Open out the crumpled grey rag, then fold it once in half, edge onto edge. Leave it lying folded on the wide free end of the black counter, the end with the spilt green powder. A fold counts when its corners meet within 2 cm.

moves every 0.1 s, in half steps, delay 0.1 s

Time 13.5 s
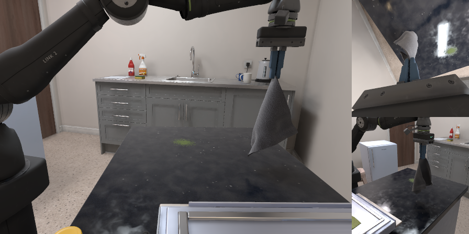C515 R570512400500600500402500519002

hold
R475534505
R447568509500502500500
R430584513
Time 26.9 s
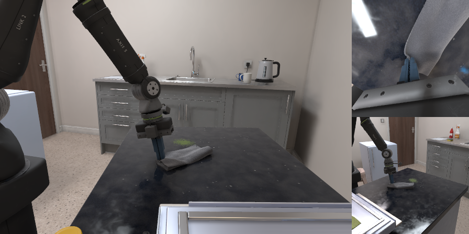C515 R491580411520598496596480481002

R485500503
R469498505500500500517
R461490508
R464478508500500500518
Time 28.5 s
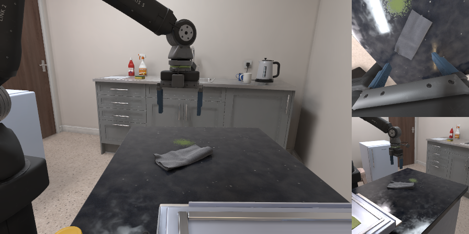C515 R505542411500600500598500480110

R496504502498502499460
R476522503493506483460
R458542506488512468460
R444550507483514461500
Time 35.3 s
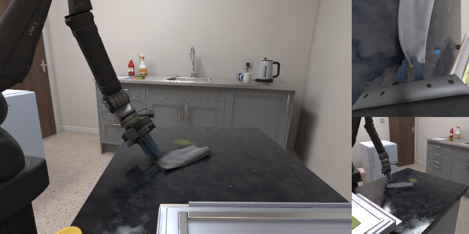C515 R488578408560574470566433467016

hold
R492496503
R481494510
R473484513500500500503
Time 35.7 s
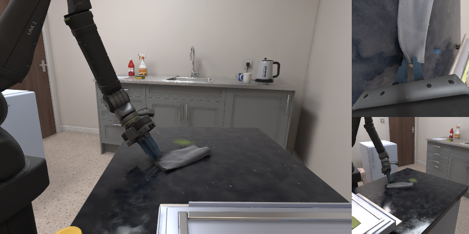C515 R487577408560574470566433467016

R474472515502500501516
R478452513503500508500
R489440509507500517540
R509434505512498529540
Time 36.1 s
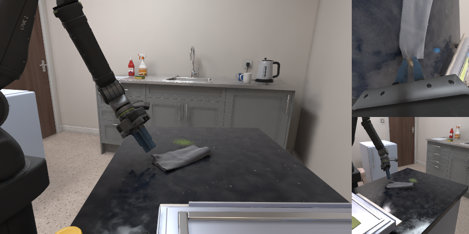C515 R482570411558577471568436466023

R526434501518498537537
R534434500520498541540
R537430500520496544540
R538428502522496548540
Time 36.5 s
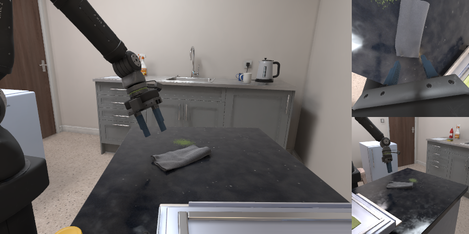C515 R488556411536592482582460460059

R527444502518496537540
R515472505511496520500
R500494503
hold
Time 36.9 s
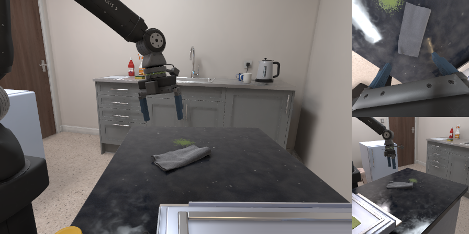C515 R493547412516599493590483459110

hold
hold
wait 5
R492526501502510504460
R484552497506522508460
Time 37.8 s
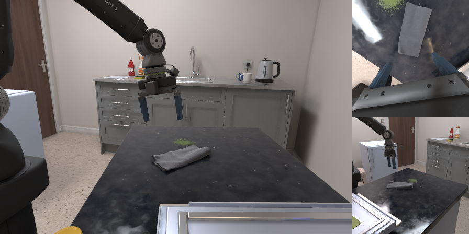C515 R492547412516598493590483459110

R483564496506526511460
R483564496506526511500
R483564498506524511500
R481564497508526509460
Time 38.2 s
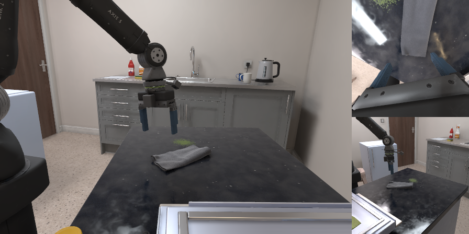C515 R489559411508599495583490445093

R483560498508524509466
R487554499506520508500
R491544498503512505500
R496534499
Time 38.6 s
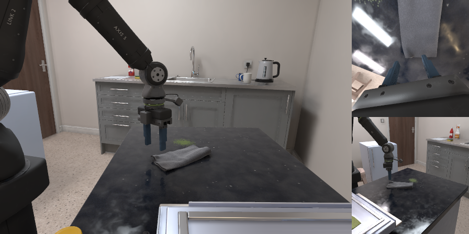C515 R486571411501600499573498431049

R498530499
R500528500500500500491
R501518498
R503508497500500500491
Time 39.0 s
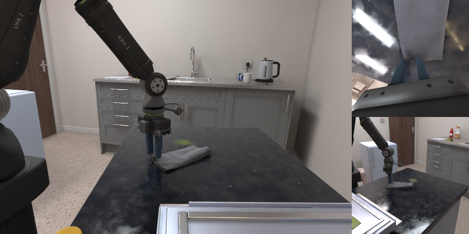C515 R485578410500600499571499430029

R504502495
R505502494500500500490
R507502495500500500492
R504502495
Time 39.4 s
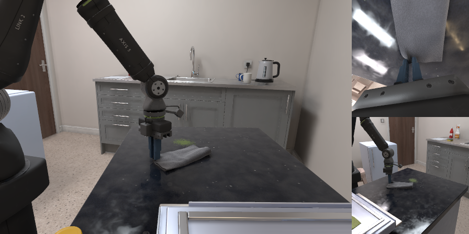C515 R486579410500600499571500430010

R503502497
R501504498
hold
hold
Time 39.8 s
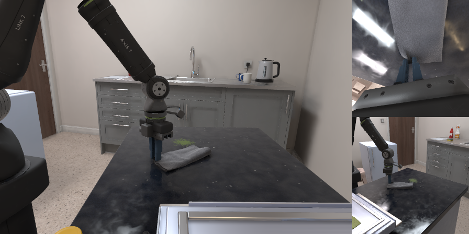C515 R487580409500600499571500430012

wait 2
R500500500503500500516
R499498502
hold
R497494503500498500517
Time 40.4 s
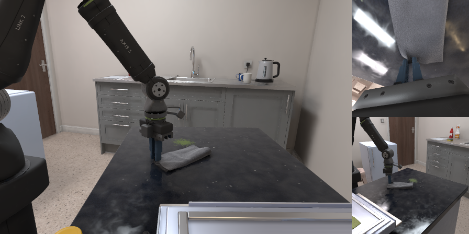C515 R486580409500600500571500430012

R499478502
R499460502500500500510
R504446501500498500500
R510438501500494500536
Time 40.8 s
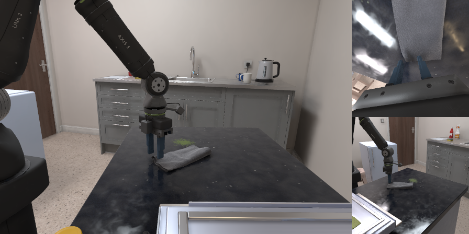C515 R486575409500600501571500430039

R524418503500488500500
R536398505500482500540
R543388505500480500535
R540396503500480500500
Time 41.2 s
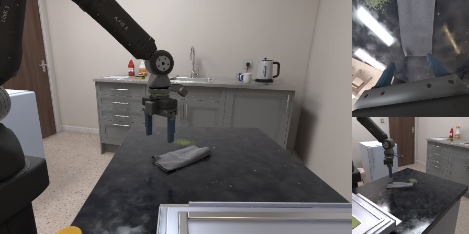C515 R489562410500600501576500434085

R527432502500486500500
hold
hold
hold
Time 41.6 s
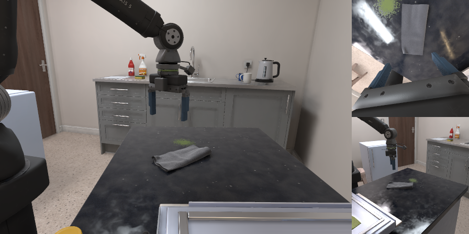C515 R496544411500600501583500444110

hold
R500500500
hold
hold
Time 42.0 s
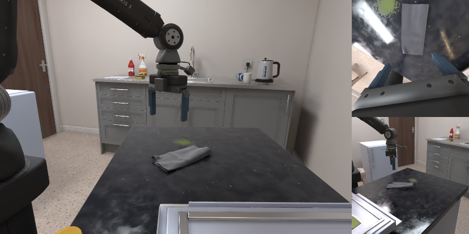C515 R496545411500600501583500444110

hold
hold
hold
hold
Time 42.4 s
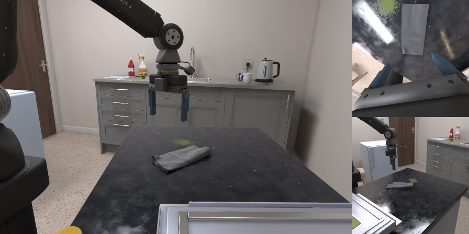C515 R496545411500600501583500444110

done
